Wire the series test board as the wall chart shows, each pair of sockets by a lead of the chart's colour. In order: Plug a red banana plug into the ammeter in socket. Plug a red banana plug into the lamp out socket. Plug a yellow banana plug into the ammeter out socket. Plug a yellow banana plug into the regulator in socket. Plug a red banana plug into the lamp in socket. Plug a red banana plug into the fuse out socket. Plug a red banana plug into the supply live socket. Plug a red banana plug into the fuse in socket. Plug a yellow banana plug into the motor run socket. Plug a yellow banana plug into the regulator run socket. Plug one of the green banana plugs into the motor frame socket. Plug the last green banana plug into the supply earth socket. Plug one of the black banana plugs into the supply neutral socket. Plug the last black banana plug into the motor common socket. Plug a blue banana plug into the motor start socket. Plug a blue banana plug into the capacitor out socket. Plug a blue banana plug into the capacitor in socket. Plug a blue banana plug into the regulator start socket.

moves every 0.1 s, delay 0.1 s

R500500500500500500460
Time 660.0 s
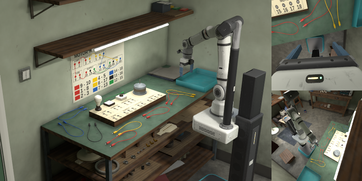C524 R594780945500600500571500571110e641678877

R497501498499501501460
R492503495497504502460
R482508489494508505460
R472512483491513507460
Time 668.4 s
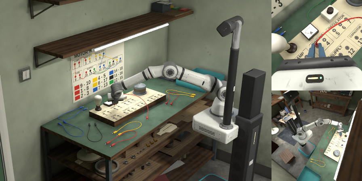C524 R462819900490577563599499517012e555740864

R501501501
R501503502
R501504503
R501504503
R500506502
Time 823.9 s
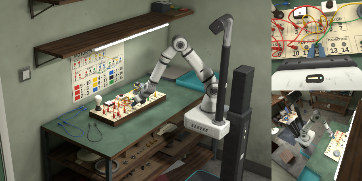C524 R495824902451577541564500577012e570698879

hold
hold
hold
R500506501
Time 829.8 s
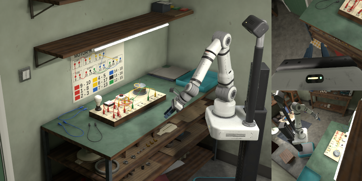C524 R545790796436577503504499600028e634681842

B485499600
R498501501 B483495584
B487499573
B491501564
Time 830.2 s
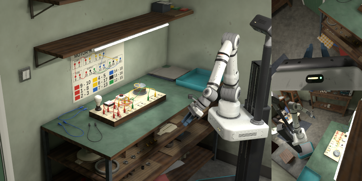C524 R570790771437577488481499598028e645681836

R496504496501501500500 B490497548
R501496507 B492497538
B496499525
R497504496 B500499518
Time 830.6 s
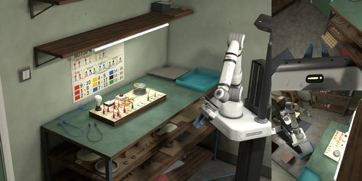C524 R588789760438576480469500595028e651681833

B505498517
B511498525
B517499535
B523499548
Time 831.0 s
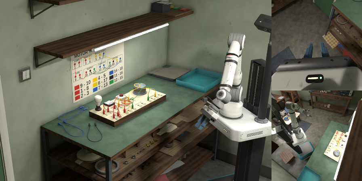C524 R589789756439576478465499594028e651681831

R500499501 B530500562
B536501576
R500501498 B541502588
R501500500 B545504599
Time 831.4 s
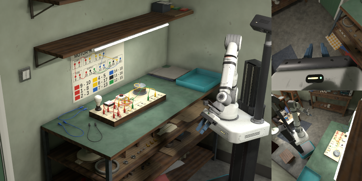C524 R589789746441576474458499591028e644681825

B549506609
R501501498 B552508616
R501500500500499500500 B555510620
B559513622
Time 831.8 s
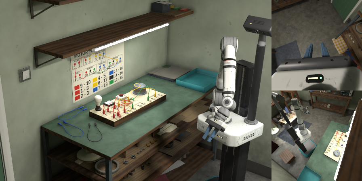C524 R596790724447577464443499582028e635681812

B560513619
B555510611
B554513606
R501497502 B557519588
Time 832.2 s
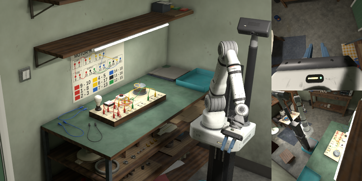C524 R621790695462577448419499558028e629681793

B552515576
R497500502 B544509566
B542514557
R503504494501500500500 B538516554
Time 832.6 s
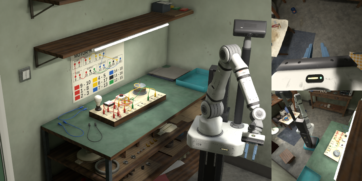C524 R644789678476576440407500536028e629681773

B532514551
B531516544
R500500500 B527519532
B520517525
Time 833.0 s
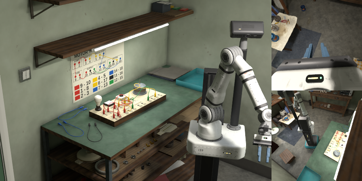C524 R660789669486576437402500521028e630681761

R497497503 B515517514
B510519498
R501502497500501500500 B506520491
R499500500 B504519486
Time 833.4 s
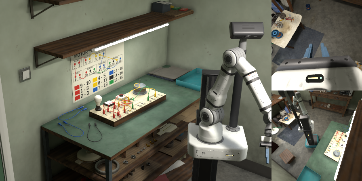C524 R668789666490577437401499514028e631681756

B504519480
R500500500 B504519475
B505519467
B505519459
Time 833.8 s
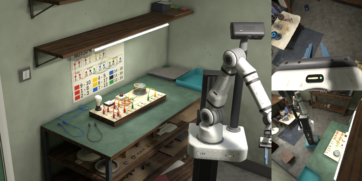C524 R666789664489577437401499517028e630681755

R500500500 B506519452
R499500499 B506518444
B507518435
R499500500 B507518426
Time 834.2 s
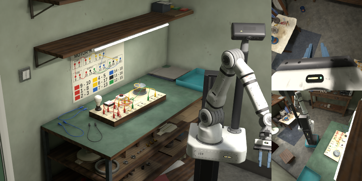C524 R657790660484577438403499524028e627681753

B508517419
B509517414
B509517407
B510516401
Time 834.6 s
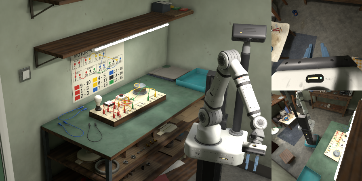C524 R636790653475577441408499538028e621681749

R498500500 B510515393
B511515389
B512514385
B513512381
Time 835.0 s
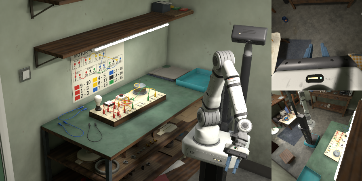C524 R612790649466577446415499553028e613681746

B512512374
B512512369
B514509368
B514509365
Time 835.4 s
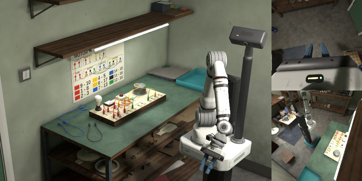C524 R577790650453577456430499572028e603681744

R498500500 B512510360
B511508357
R500500501 B513504363
B510506362
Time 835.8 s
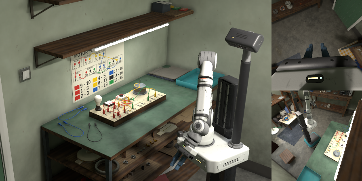C524 R542789660443576469451499587028e589681745

B506508364
B510500382
B512497387
R496501502 B509501383
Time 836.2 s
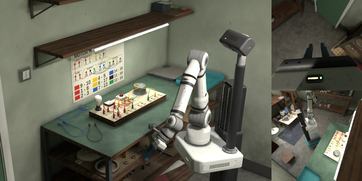C524 R506789682437576487478499598028e576681749

B511497386
B514492396
B511496395
B510495394
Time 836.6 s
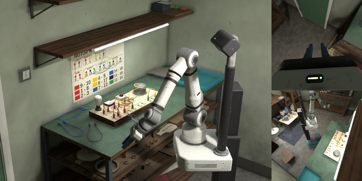C524 R483790706436576501501499600028e566681756

B513489409
B510491413
R501500498 B507493413
B507488422
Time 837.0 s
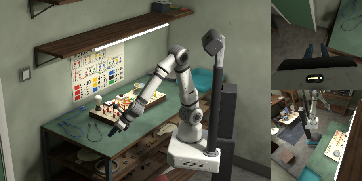C524 R462790742439577518528500596028e558681764

R499500505 B506487427
B502489427
B504485434
B504483443
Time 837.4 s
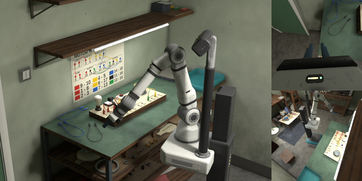C524 R455790765443576530546499589028e552681772

B501486447
B501484450
R500500500 B502482458
B500483462
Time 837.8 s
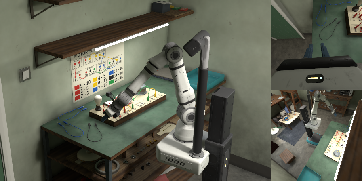C524 R452790784447576537556499583028e549681778

B500482465
B501481473
R500500502 B500481479
B499481486
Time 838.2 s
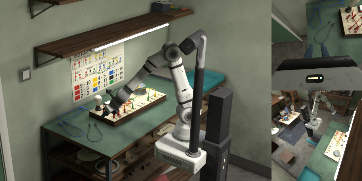C524 R452790795450577540562500578028e548681782

R501499497
hold
hold
hold
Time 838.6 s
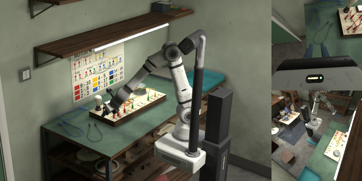C524 R452790796451577541563499577028e548681782

hold
hold
hold
R499500503498504501500 B500500500
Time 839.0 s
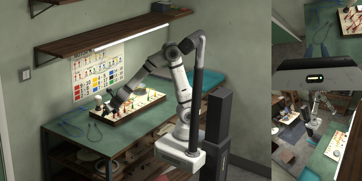C524 R452790797451577541564499577028e548681782

R498501506496508503500
R497502511494515507500
R495503515491522510500
R493504521488531514500
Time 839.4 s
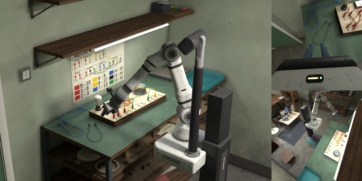C524 R451790799452577543572506569028e547682782

R492505526486537517500
R491505528485540520500
R491505529485541522500
R491505529486541523500
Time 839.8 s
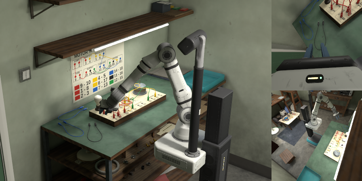C524 R448792809458576550591534524028e540684784

R491505530487541524500
R491505529487541525500
R491505529488540526500
R490505529489540527500
